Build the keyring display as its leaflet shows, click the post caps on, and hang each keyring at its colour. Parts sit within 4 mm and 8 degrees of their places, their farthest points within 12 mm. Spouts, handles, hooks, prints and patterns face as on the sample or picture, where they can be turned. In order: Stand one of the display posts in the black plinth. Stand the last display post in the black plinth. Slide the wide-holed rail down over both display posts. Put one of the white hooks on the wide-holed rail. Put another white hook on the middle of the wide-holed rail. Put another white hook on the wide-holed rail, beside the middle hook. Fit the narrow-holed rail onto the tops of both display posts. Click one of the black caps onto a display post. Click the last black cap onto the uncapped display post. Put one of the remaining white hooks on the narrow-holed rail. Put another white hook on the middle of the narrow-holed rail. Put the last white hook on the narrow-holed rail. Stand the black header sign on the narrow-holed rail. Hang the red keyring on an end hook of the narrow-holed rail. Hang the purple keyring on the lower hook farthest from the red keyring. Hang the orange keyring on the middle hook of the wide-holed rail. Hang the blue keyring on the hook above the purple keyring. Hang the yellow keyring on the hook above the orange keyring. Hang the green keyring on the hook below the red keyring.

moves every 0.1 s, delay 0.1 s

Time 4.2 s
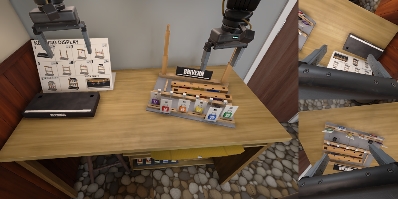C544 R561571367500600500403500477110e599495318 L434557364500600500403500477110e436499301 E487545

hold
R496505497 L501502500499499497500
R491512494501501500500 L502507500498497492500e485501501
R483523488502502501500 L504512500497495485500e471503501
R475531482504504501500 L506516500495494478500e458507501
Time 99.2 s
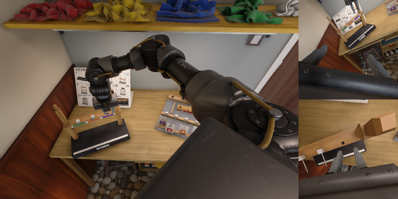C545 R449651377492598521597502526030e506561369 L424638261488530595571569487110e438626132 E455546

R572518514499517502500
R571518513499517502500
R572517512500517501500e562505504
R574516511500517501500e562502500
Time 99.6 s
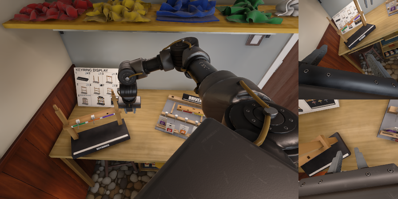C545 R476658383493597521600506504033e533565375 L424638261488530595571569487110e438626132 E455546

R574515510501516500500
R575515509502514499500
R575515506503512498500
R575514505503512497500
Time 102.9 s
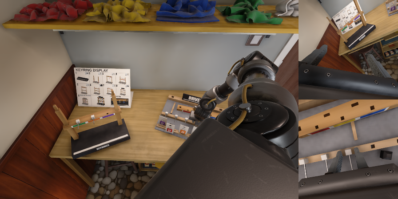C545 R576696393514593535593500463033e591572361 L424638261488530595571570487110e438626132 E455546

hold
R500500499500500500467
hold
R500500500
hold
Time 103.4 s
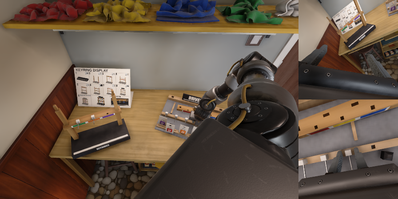C545 R577696393514593535593500463025e591572361 L424638261488530595571570487110e438626132 E455546

hold
hold
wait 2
R500490500
R499478500
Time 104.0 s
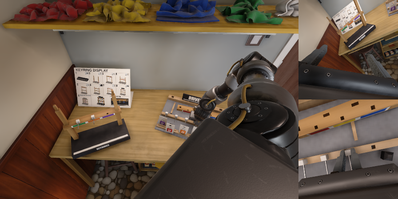C545 R577696393514593535593500463015e590572361 L424638261488530595571569487110e438626132 E455546

R495467500
R487461499501499500500
R470460497501498500500
R452462495502498501500
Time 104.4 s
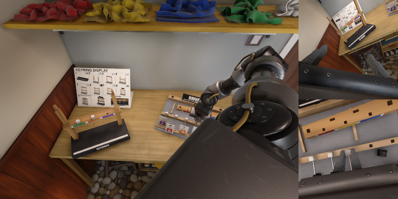C545 R575685393514593535593500463015e596565359 L424638261488530595571570487110e438626132 E455546

R438468494503498501500
R432474493504498500500
R428479492504497500500e455510525
R428483490505497500500e444511528
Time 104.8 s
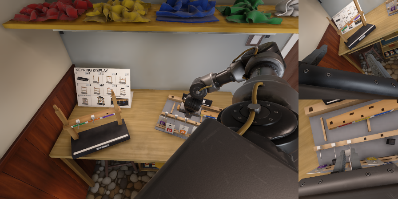C545 R554672391512591539594502466015e592564362 L424638261488530595571570487110e438626132 E455546

R429486488504495500500
R429488486504494499500
R429490482503491499500e425511519
R428491479502489499500e416499516
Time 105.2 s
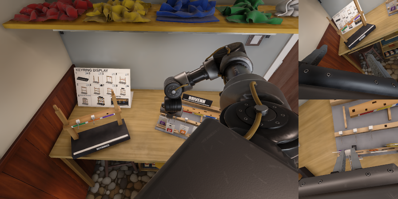C545 R527667386509589544596504472015e569569371 L424639261488530595571570487110e438626132 E455546

R430491478500486498500e413488510
R429489478499484498500e416482504
R429488481498482498500e432484500
R429485486497480498500e447485497
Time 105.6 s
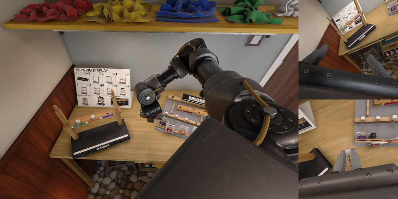C545 R500663378503588547599503489015e538566375 L424639261487530595571569487110e438626132 E455546

R429483494495479498500
R429481502495479498500
R429479509495480499500
R431479512496481499500
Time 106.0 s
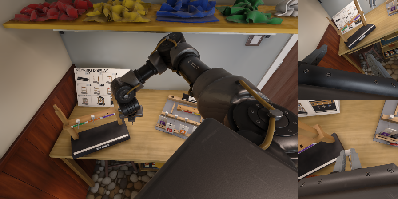C545 R472657375494591541599500516015e520561374 L424638261488530595571570487110e438626132 E455546

R435481514497485500500
R442485514498489500500
R456493513499493501500
R472501509
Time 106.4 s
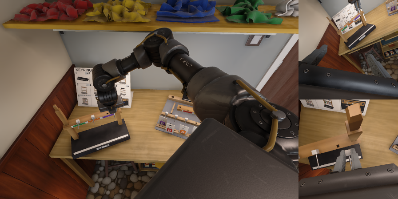C545 R447650379487593535593500536015e508557370 L424638261488530595571569487110e438626132 E455546

R487508505
R496509502
hold
R501502500
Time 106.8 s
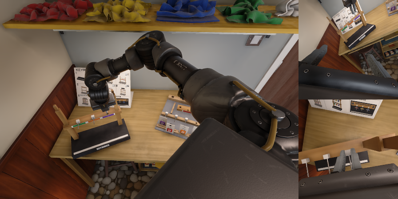C545 R440651382485593534592500539015e503558368 L424638261488530595571569487110e438626132 E455546

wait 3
R500500500
hold
R500502499
R500505498500500499500
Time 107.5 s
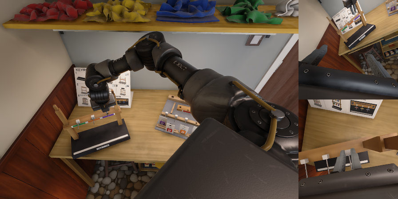C545 R440652382485593534592500539015e503559368 L424638261488530595571569487110e438626132 E455546

R500507498
R500507499
R500506500
R501508500
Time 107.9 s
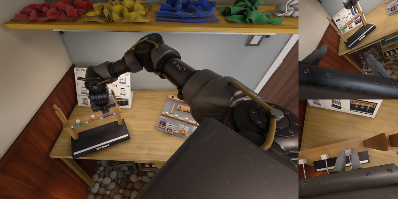C545 R439654381486593535592500539015e502560368 L424638261488530595571570487110e438626132 E455546

R501510500
R499501501500500500500
hold
R499501502
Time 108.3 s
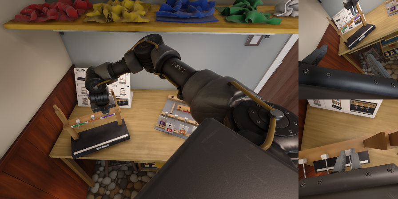C545 R439654381485592536592500539015e502560368 L424639261488530595571570487110e438626132 E455546

R501501501499500500500
hold
hold
R501499500
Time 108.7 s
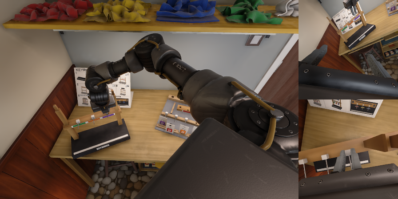C545 R439654381485593535592500539015e502560368 L424638261488530595571570487110e438626132 E455546

R500498500
R500497500
hold
hold
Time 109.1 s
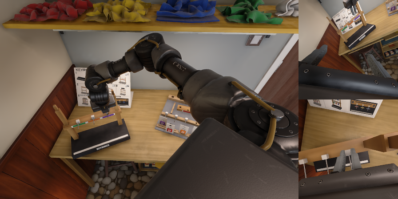C545 R440653381485593535592500539015e502560368 L424638261488530595571569487110e438626132 E455546

hold
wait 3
R501500500
hold
hold
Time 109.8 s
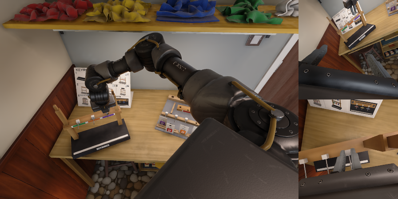C545 R440653381485593535592500539015e503560368 L424638261488530595571569487110e438626132 E455546

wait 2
R501502499
R501504499499499499500
R501506499
R500506500
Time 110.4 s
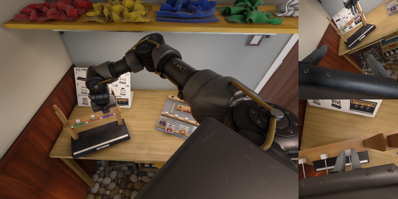C545 R440654381486593534592500539015e503560368 L424638261488530595571569487110e438626132 E455546

R501507500500500500500
R501507500
R501508499
R501508499
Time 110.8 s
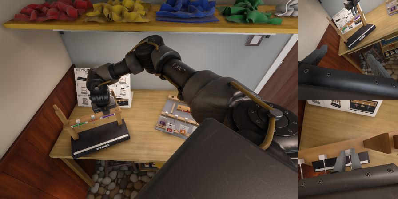C545 R440656381485593534592500540015e502561368 L424638261488530595571570487110e438626132 E455546

R500509499
R500509500
R501508500
hold
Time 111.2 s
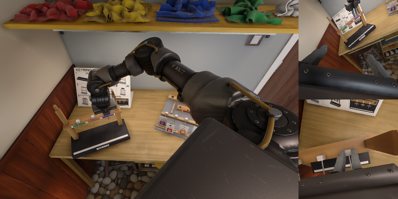C545 R440658381485593534592500540015e502563367 L424638261488530595571570487110e438626132 E455546

hold
hold
R501505500
R501504500499500499515
hold
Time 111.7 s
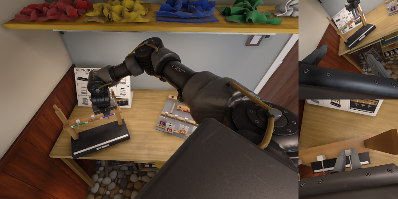C545 R440658382485593535592500540015e502563368 L424638261488530595571570487110e438626132 E455546

R500503500
hold
R500498500
R501489497
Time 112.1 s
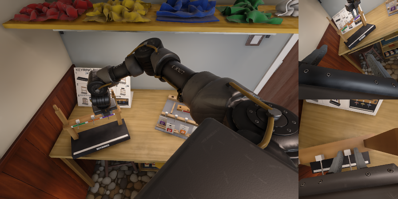C545 R440659381486593534592500540030e502564367 L424638261488530595571569487110e438626132 E455546

R504479493
R509472491
R518474492
R534481497500498500500
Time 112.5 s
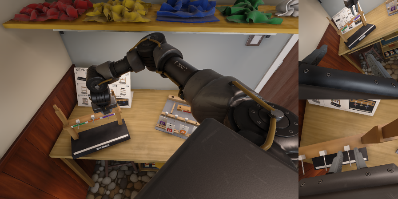C545 R442651379486593534592500540030e504560368 L424638261488530595571569487110e438626132 E455546

R551492502499496499500
R565503507499493499500e564495518
R572509510499490498500e571497514
R574513511499489498500
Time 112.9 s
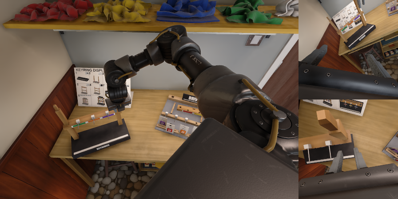C545 R462649380484593533589499545030e521556374 L424639261488530595571569487110e438626132 E455546

R573515510499488497525
R573518510499487497500
R572518511499486497500
R572519512499485497500
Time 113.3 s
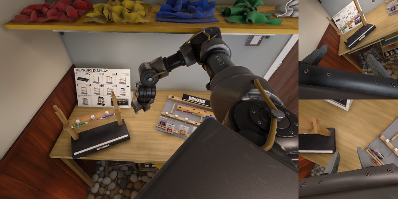C545 R490655384483594529580496560054e550558376 L424639261488530595571569487110e438626132 E455546

R573519512499484496500
R572519514498484496500
R572520514497484496500
R571520515497485496500
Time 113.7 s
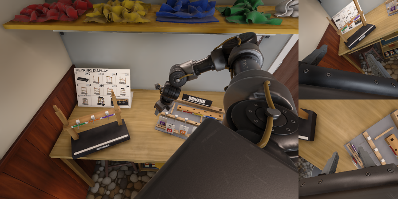C545 R517663389482596523566494575055e578559369 L424639261488530595571570487110e438626132 E455546

R571519517497485496500
R570518520496485496500
R570518522496486497500
R570517524496487497500
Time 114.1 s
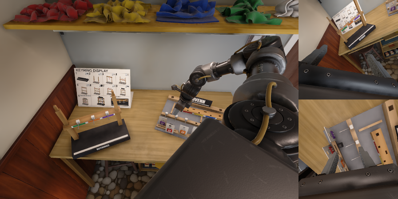C545 R545670396483597515550495587055e593559362 L424639261488530595571570487110e438626132 E455546

R569517525496488497500
R567518528496489497500
R565520529497491498500
R558525529498494499500
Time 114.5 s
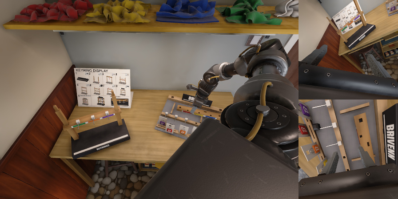C545 R571677407485599507536499593055e595561360 L424639261488530595571570487110e438626132 E455546

R549529526
R532529519500499499500
R516525511
R504516504
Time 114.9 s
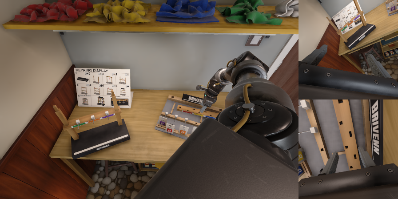C545 R588688415485599504532501595055e586573363 L424639261488530595571569487110e438626132 E455546

hold
hold
hold
hold
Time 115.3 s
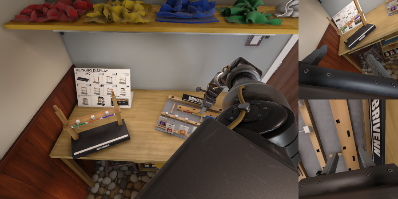C545 R588690416485599505532500595055e583579363 L424639261488530595571569487110e438626132 E455546

R499507501
R499514501
R497520501
R497521501
